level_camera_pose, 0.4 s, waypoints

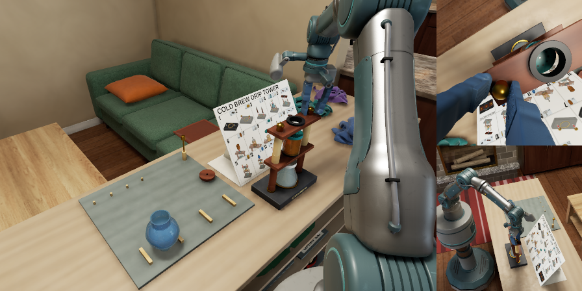R 289 427 836, -1 100 -1, -100 -1 7, 27. Base. Camera 713, 0 56 83, 100 0 0
R572607459499600499400499507027 B500500500

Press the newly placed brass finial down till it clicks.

R572606459499600499400500507033 B500499500
